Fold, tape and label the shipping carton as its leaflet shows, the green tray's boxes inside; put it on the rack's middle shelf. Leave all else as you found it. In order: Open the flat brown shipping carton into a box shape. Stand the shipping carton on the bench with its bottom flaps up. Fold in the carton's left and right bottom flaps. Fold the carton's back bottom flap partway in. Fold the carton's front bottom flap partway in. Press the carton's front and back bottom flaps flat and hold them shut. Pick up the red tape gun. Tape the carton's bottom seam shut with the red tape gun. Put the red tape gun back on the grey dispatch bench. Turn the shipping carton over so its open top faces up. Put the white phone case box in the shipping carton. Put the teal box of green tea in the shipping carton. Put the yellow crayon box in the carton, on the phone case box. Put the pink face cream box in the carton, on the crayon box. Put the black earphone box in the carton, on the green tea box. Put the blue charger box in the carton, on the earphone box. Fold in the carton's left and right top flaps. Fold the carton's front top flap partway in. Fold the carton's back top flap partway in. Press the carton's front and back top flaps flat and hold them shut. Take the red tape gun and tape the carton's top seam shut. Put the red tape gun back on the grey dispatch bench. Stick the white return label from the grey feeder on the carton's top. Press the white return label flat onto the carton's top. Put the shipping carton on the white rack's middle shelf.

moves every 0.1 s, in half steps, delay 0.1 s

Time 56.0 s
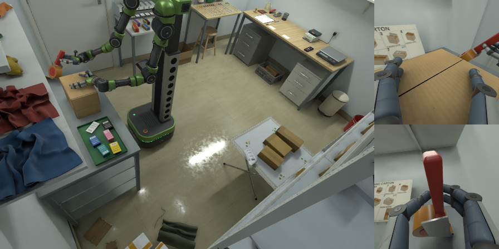C550 R284786614424465445441500581017t500482645i512516647m488517646e388757666 L340778547402522504506508600126t500575646i512426647m488425646e469762568

hold
Lm500498499
R503492497t500518492i500485494m500483494
R508464492503500495500t500528485i500477489m500475489
R513432487506500490500t500531482i500474487m500472487
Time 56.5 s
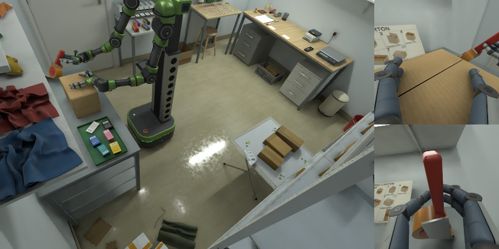C550 R284785614424465445441500581016t500483644i512516647m488517646e388756666 L340778547402522504506508600126t500575645i512426647m488425646e469762568

R519398483507500486500t500531482 Lt500501500
R524370480511500483500t500530483i500473487m500471487
R526350478512500481500i500473486
R527336475512500479500
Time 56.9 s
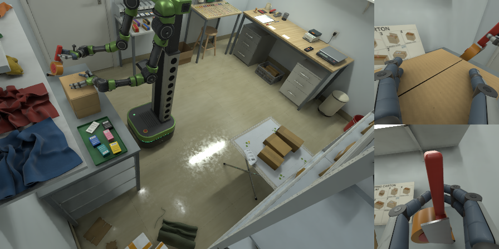C550 R287771612422474443441501581015t500484644i512516647m488517646e401761667 L340778547402522504506508600126t500575645i512426647m488425646e469762568

R527332475512500479500 Lm500499499
R527330475512500479500
R531332473513500477500
R540340460513500477500
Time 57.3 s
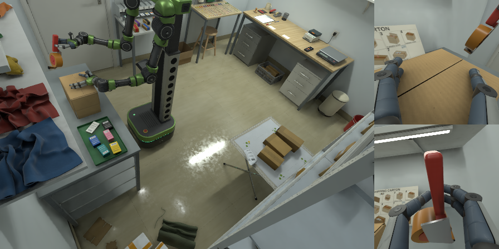C550 R290746608420489441441502581015t500484644i512516647m488517646e409763667 L340778547402522504506508600126t500575645i512426647m488426646e469762568

R552350447515500474500 Lm500499500
R570370429515500474500
R583390414515500474500
R595412401513500477500
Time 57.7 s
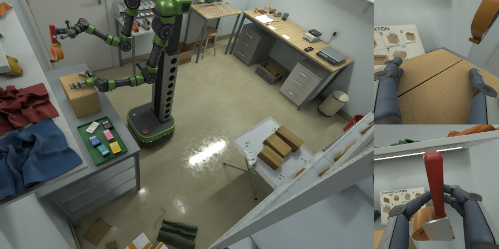C550 R298724599419506441441503581015t500484644i512516646m488517647e407762665 L340778547402522504506508600126t500575645i512426647m488426646e469762568

R601426393511500477500
R604438387512500479500
R605446384510500479500 Lm500499500
R604456380507498484500
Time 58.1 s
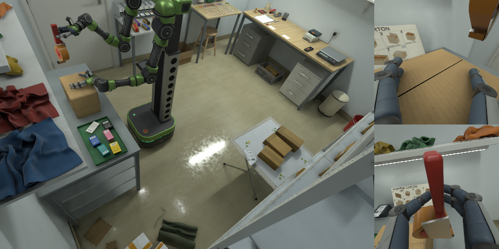C550 R313714582421520442442504581015t500484644i512516646m488517647e404761659 L340778547402522504506508600126t500575645i512426647m488426646e469762568

R602468377504498489500
R601478373501498494500
R600486371499500496500
R600492371497500497500
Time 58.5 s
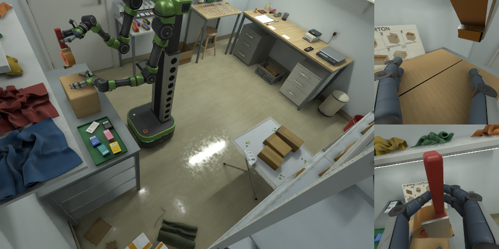C550 R328709563422527443442506581015t500484644i512516646m488517647e403760650 L340778547402522504506508600126t500575645i512426647m488426647e469762568

R600494371
R600494369
R600494369496498499500
R600494369t500529484i500473486m500470485
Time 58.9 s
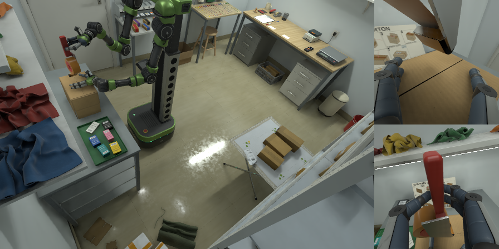C550 R343709542423527443442507582015t500484644i512515646m488517647e406758640 L340778547402522504506508600126t500576645i512426647m488426647e469762568

R600494371 Lt500500501
R600494371498498498500 Lt500499500
R598496371497498497500
R598500371495498497500
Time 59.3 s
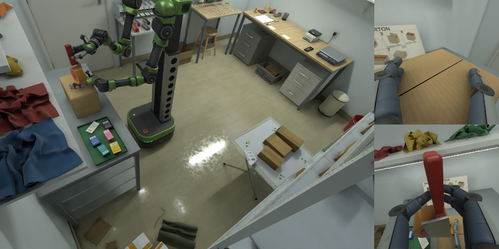C550 R358708522423527442442508581015t500484644i512515646m488517647e410754629 L340778547402521504506508600126t500575646i512426647m488426647e469762568

R592514381495498497500
R569556413493500495500
R542590450493500495500 Lm500498499
R516584482
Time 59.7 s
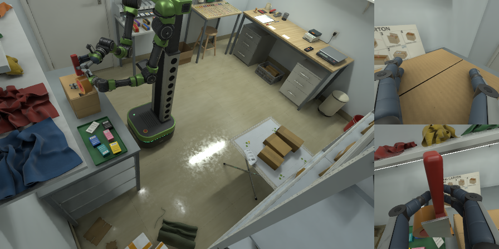C550 R371712504423527442442511581015t500484644i512515646m488516647e415749619 L340778547402521504506508600126t500575645i512426647m488426647e469762568

R506552499495498497500
hold
hold
Lt500500501
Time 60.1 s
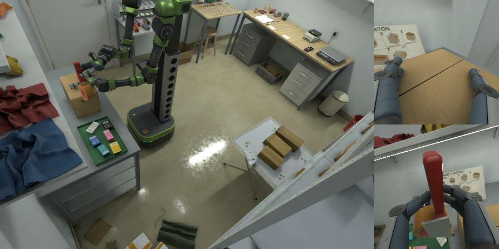C550 R372721502424527441442514580015t500484644i512515646m488516647e417752623 L340778547402522504506508600126t500575645i512426647m488426647e469762568

hold
Lm500498498
hold
R499498504
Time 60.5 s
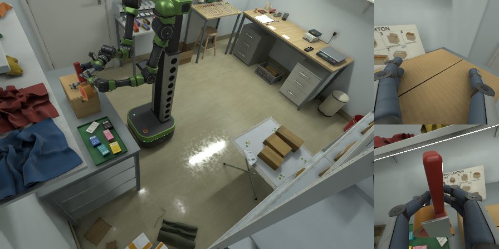C550 R372722502424527441442514580015t500484644i512515646m488516647e417752623 L340778547402521504506508600126t500575646i512426647m488427646e469762568

hold
hold
R501496504 Lt500500499
L504510501m500498500
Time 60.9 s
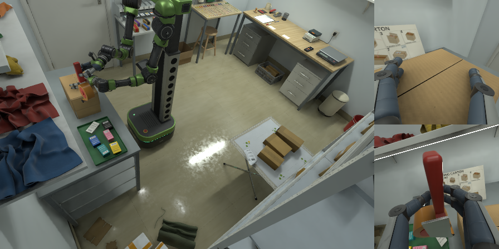C550 R372722502424527441442514580015t500484644i512515646m488516647e417752623 L340778547402522504506507600126t500575646i512426647m488426646e469762568

hold
Lm500498500
hold
R496520509498506498500t500529485m500470484 Lt500499500
R486552520497514495500
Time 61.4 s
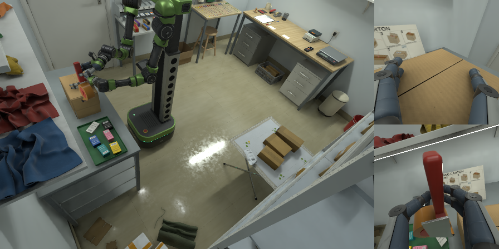C550 R372721503424527441442514580015t500484644i512515646m488516647e417752624 L340778547402521504506508600126t500575645i512426647m488426646e469762568

R477584528496522491500
R473600535494526491500
R478586530502524498500 Lt500499501
R484556522512516510500
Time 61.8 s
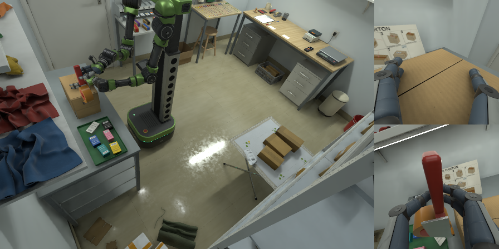C550 R369732506420529448450517585015t500483644i512515646m488516646e418754628 L340778547402521504505508600126t500575645i512426647m488426646e469762568

R491524514524508517500 Lm500498500
R494508510532502524500
R494500510536500525500
R494500510537500527500
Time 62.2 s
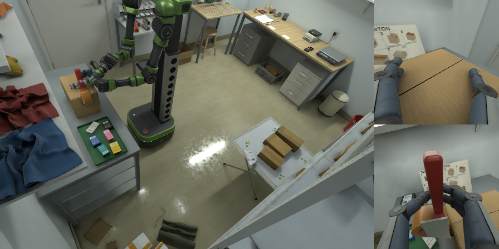C550 R367739509415528456455506589015t500483644i512515646m488515646e419755629 L340778547402521504506507600126t500575645i512426647m488426647e469762568

R494500510537500527500i500472486m500473486
R494500510539502528500 Lm500498499
R494492512532502524500i500469484
R494480512 Lm500498498
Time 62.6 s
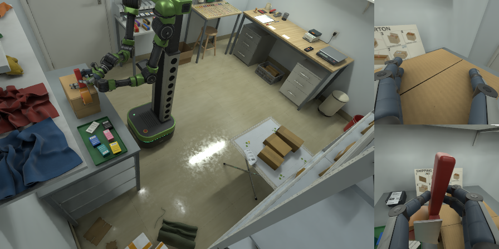C550 R366739510411524460456484588016t500482644i512518647m488513646e419754627 L340778547402521504505508600126t500575645i512426647m488426647e469762568

R492470512510500508500i500467483m500476488 Lt500500501
R490464512505500503500
R491462514502500502500
R491460514 Lt500499500
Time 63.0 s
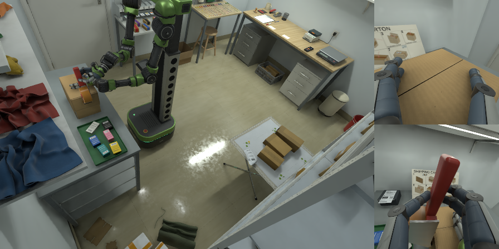C550 R365736511410522462457476587017t500481644i512519648m488512645e419754626 L340778546402521504506507600126t500576646i512426647m488427647e469762568

R493460514502500502500 Lt500500499
R491458514502502502500i500466482m500478489 Lm500497499
R486464521495502497500 Lt500499500
R477466534485502489500
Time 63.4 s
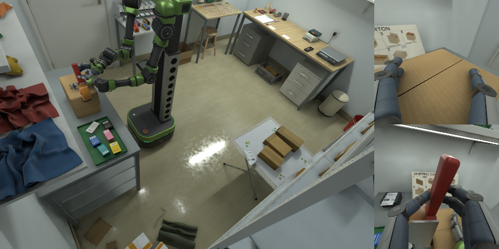C550 R364731512411523461456478587017t500481644i512519648m488512645e418753625 L340778547402521504506507600126t500575645i512426647m488426646e469762568

R467472546476500483500 Lm500497499
R461474554469500478500
R456482561469500478500
R451490566470500478500
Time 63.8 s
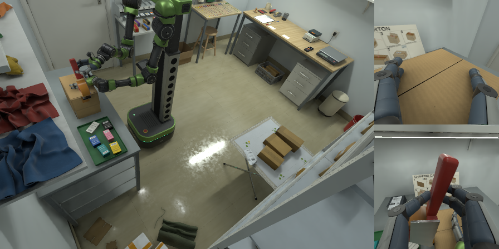C550 R361726517413526458455493589017t500482644i512519648m488512646e416755629 L340778547402521504506507600126t500575645i512426647m488426646e469762568

R449500573473500479500
R445506576473502481500
R443508583476502483500
R438510588478502484500
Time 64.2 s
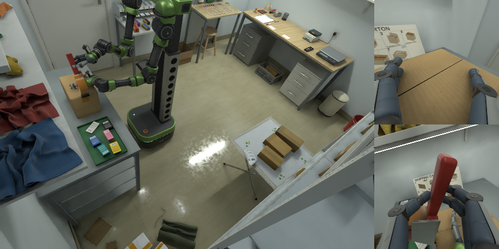C550 R353726527417529453456514588017t500482644i512518647m488512646e415758638 L340778547402521504506507600126t500575646i512426647m488426646e469762568

R446508578483500489500 L505504503491496498500
R465508553490500494500 L507496505481492498500
L514494507477482497500t500501500
L520496508479472497500m500501501
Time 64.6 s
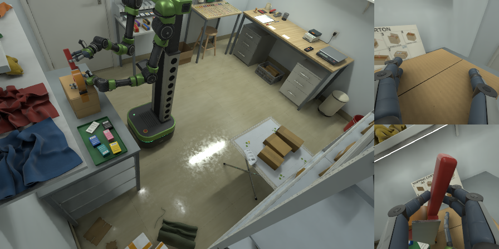C550 R345727539419530450457528586017t500482644i512518647m488512646e414761648 L340777547402522502505510599126t500575646i512426647m488424646e470762569

L527500510485460497500m500502501
L531502511491454498500
L532506513493452497500t500500499
L530506516493452497500
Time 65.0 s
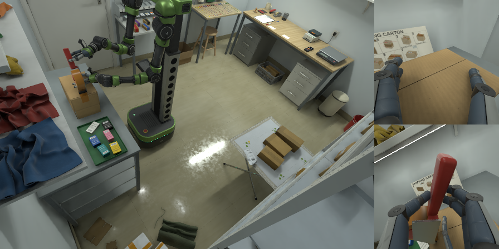C550 R344727540419530450458529586017t500482644i512518647m488512646e415761648 L343776547404522484488516598126t500575646i512426647m488425647e478763574

L531506518493452497500
L531508518493450497500
Ri500467481m500478489 L529508518495450497500t500501500
L529510520496452499500
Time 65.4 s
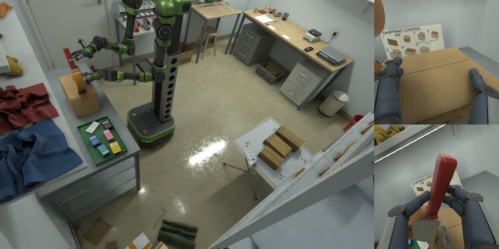C550 R344727540419530450458529586017t500482644i512518647m488512646e414761648 L347776549411523460463517592126t500575645i512426647m488426647e486764578

L525514519503460503500
R498502500 L520522516510470510500
L512524510512480510500t500499501
L510520506508490506500t500499501
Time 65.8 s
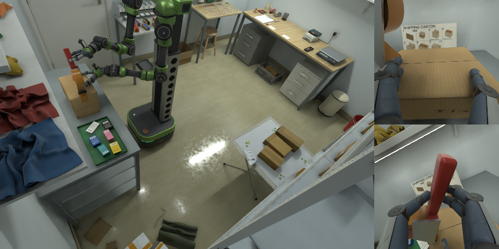C550 R344727540419530450458529586017t500482644i512518647m488512646e414761648 L351777551422523442443512581126t500576645i512426647m488426647e490764579

hold
Lt500499500
hold
hold
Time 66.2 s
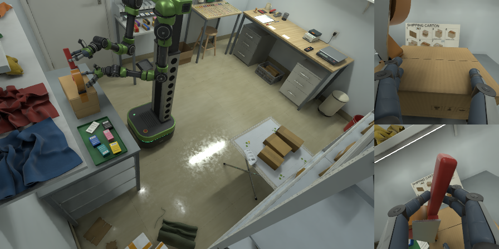C550 R344727540419530450458529586017t500482644i512518647m488512646e414761648 L352778552423522439439507579126t500576645i512426647m488426647e491764579

R475502534 Lm500501500
R450502569504500501500 Lt500499501
R428500598505500503500 Lt500498501
R421500612 L502510502
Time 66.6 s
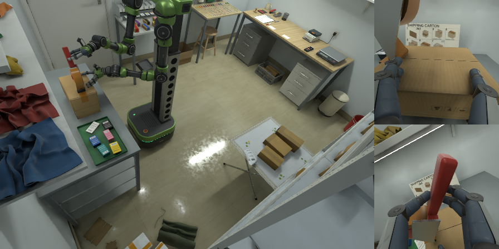C550 R340727545419530450458529586017t500482644i512518647m488512646e414762650 L352778552423522439439507579126t500576645i512426647m488426646e491764579

R417500615
R417500615505500503500
R417500615
R417500615505502505500
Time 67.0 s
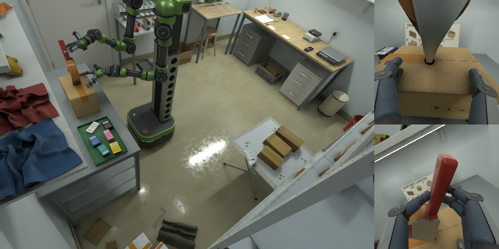C550 R328727563419530450457528586017t500482644i512518647m488512646e414763657 L352778552423522440439507579126t500575645i512426647m488425646e491764579

R418500617
R419500613503500503500 Lm500502501
R435502593493498495500
R452506568481494488500
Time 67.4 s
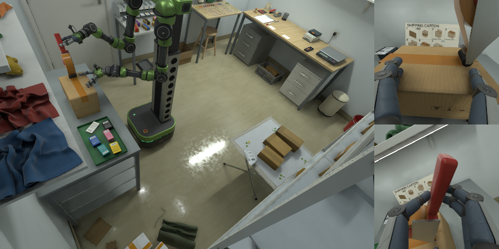C550 R315727580419529450457528586017t500482644i512518647m488512646e413763661 L352778552423522440439507579126t500575645i512426647m488425646e491764579

R466508549469492482500
R472508539462492478500
R472510539460492478500
R469514544460492476500
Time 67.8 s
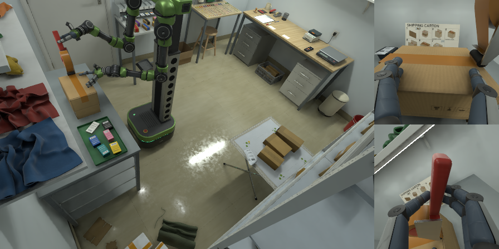C550 R309728588424529441457545578016t500482644i512516645m488513646e413763664 L352778552423522440439507579126t500575645i512426647m488425646e491764579

R462524551460490476500 Lm500503501
R458534561457488475500
R455546565457488475500
R456556567457488475500i500472485
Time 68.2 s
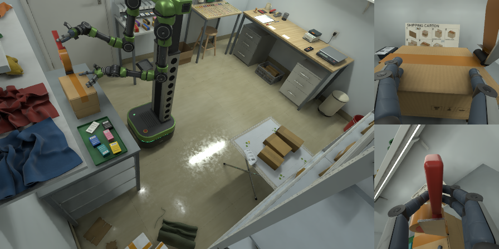C550 R304733596432524431460566564015t500481645i512514644m488514646e412763665 L352778552423522440439507579126t500575645i512426647m488426646e491764579

R458570561457492475500
R466578551461494474500i500475487m500475488
R483564526470498478500 Lm500503502
R499538504478498484500
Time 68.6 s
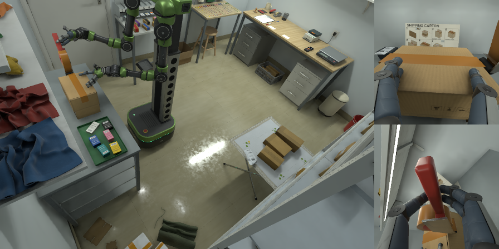C550 R297744605438518424467582546016t500481645i512512644m488515646e410763667 L352778552423522440439507579126t500575646i512426647m488425646e491764579

R508514492480498486500 Lm500504502
R508502492476496485500
R505498497472496484500 Lm500504501
R502498500467496483500
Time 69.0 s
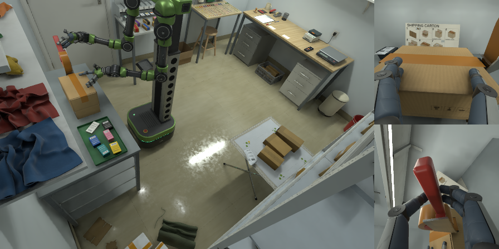C550 R298747604440514421473589536016t500481645i512512644m488515646e411763667 L352778552424522439439507579126t500575645i512426647m488426647e491764579

Ri500477488m500473487 Lm500504501
R502498498484498491500
hold
Rt500533483i500478489m500471487
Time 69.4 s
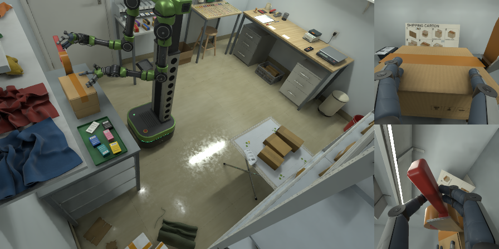C550 R297747604442509419477594526016t500481645i512511643m488517646e411763667 L352778552423522439439507579126t500575646i512426647m488426647e491764579

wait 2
R502502500486498485500i500479490
R500510502480496474500
R500526502480496474500
R500540500
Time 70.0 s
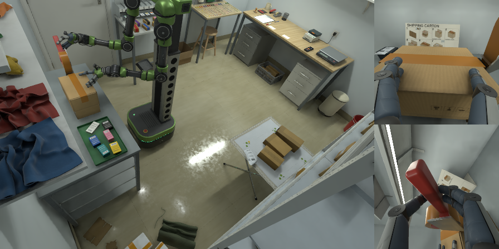C550 R297747605443508418481595523017t500480645i512510643m488517646e411763667 L352778552423522439439507579126t500575646i512426647m488426647e491764579

R502548498t500534482i500481491m500470486
R503554497
R505554495
R505556495 Lt500499500m500505501
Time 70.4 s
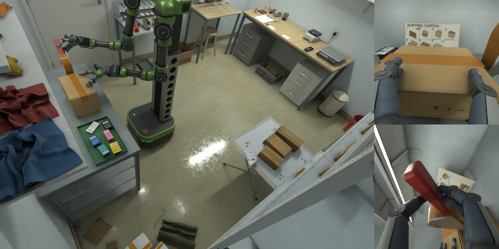C550 R297754605444508417487597519017t500480645i512510643m488518646e411763667 L352778552423522439439507579126t500575646i512426647m488426646e491764579

R505554495 Lt500501500
R507550494495500497500 Lt500501500
R515522482505500503500t500534481i500482492m500469486 Lt500500501m500504502
R526492468515500511500 Lt500500499
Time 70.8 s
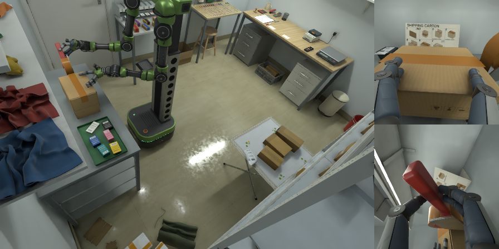C550 R297763605444508417486597519017t500480645i512510643m488518646e410763667 L352778552423522439439507579126t500575646i512426647m488427646e491764579

R533466456524500515500 Lt500500499
R540454450527498519500
R542448448529498520500
R540446450530498522500 Lm500504502
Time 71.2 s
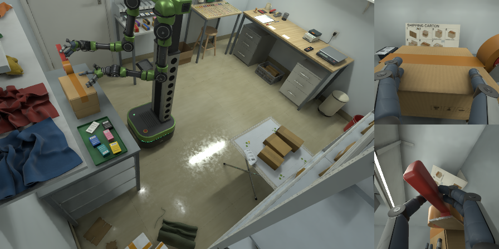C550 R300761600443514419478593531017t500480645i512511643m488518646e413763667 L352778552424522439439507579126t500574646i512426647m488426647e491764579

R524438472530500522500 Lt500504499
R505428497529500520500 Lt500506498
R488418519529500520500 L502510502t500507498
R477414534527500521500
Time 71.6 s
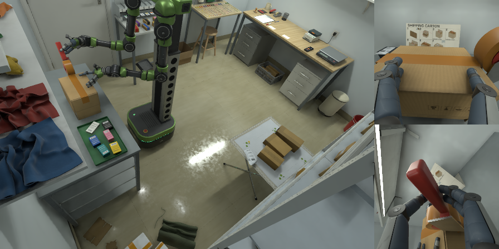C550 R304752595441521422467582547017t500481645i512512644m488518646e414764667 L352778551424522439439507579126t500571647i512426647m488426647e491764579

R480436531520500514500 Lt500506498
R488462521 Lt500506497m500503500
Lm500502500
Lt500507496
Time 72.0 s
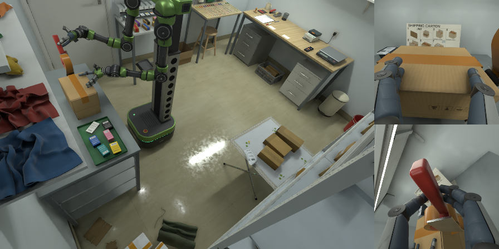C550 R301742599439525425460572557016t500482644i512512644m488518647e410763666 L352778551424522439439507579126t500573647i512426647m488427647e491764579

Ri500480491m500468484
Lt500508497
R500500502498500500500 L505504503m500502501
R493516506498504511500 L509468496
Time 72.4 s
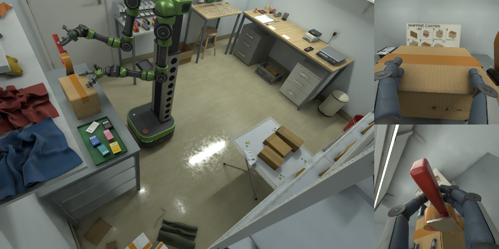C550 R301741600439526425460571557016t500482644i512512645m488518646e409763666 L352778551424522439439507579126t500575645i512426647m488427647e491764579

R484534510500506520500 L518434482
R478546513503510530500 L538428449498502502500
R476550513503510532500 L561448415499502506500t500497501m500499500
R478550513504510534500 L578480390500502508500t500495502m500498499
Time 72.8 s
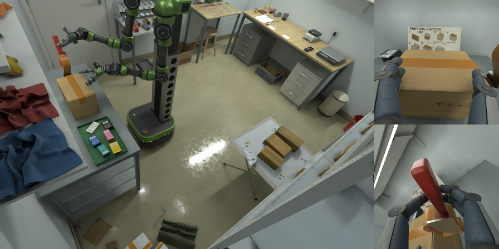C550 R297746601434519427454566559016t500482644i512512645m488518646e410763667 L355770547424522439439508579126t500581643i512426647m488429648e493764579

R478550513503510532500 L585494378500502508500t500495502m500498499
R476550513503510532500 L587500376498500509500
R474550512501510533500 L587502374498500511500
R474550514501510533500 L587502376498500511500
